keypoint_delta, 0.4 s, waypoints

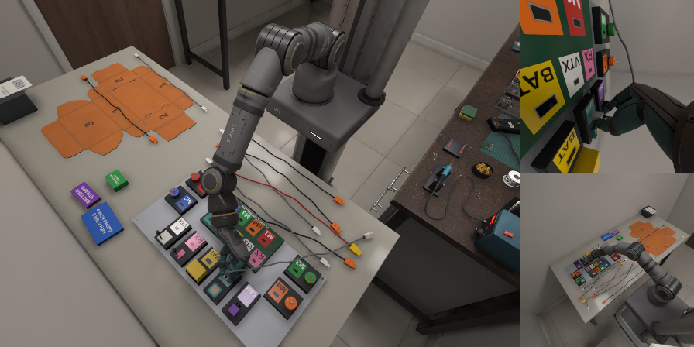R -44 651 171, -35 72 -59, 77 -13 -62, 5, tips 12 29 104, 13 54 106, 5 38 53. Base. Camera 696, 4 82 58, 100 -5 0

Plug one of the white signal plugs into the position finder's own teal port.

R494489502506502499515501496t501497500i500501499m500499506 B500500500
